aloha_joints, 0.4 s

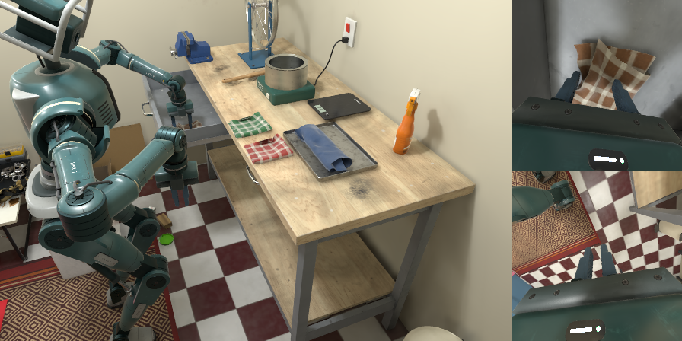R joints 116 87 -117 140 -91 88 -28, 283 -314 922, 0 0 -100, 98 -18 0, 16. L joints 66 70 -93 101 -103 67 -56, 402 373 755, 0 0 -100, 100 0 0, 59. Torso joints 360. Base. Camera 214 -1145 1647, 26 75 -61, 94 -34 -1
[1.155, 1.216, -1.619, 1.763, -1.804, 1.174, -0.970, 0.54, 2.019, 1.526, -2.049, 2.435, -1.581, 1.536, -0.486, 0.14, 0.360, 0.000, 0.000, 0.000]

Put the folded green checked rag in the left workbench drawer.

[1.160, 1.221, -1.615, 1.771, -1.802, 1.181, -0.969, 0.54, 2.019, 1.526, -2.049, 2.436, -1.581, 1.536, -0.486, 0.14, 0.360, 0.000, 0.000, 0.000]
